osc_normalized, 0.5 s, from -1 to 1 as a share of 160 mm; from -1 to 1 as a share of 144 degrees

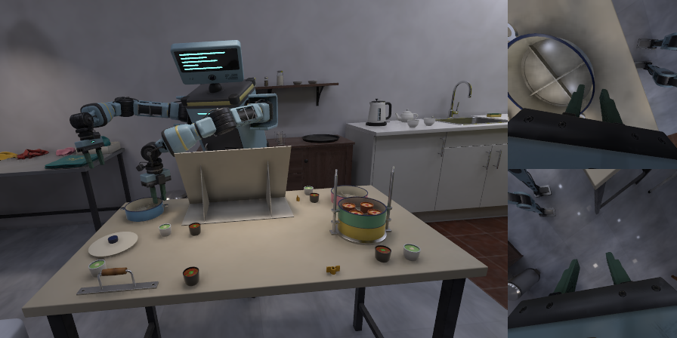R 561 -398 985, -2 14 -99, 99 14 0, 50. L 567 -16 862, 0 0 -100, -97 23 0, 29. Base. Camera 1320 823 1287, -85 -43 -29, -44 90 -5

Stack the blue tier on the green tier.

[0.000, 0.000, 0.000, 0.000, 0.000, 0.000, 0.10, 0.000, 0.000, 0.000, 0.000, 0.000, 0.000, 0.99, 0.000, 0.000, 0.000]
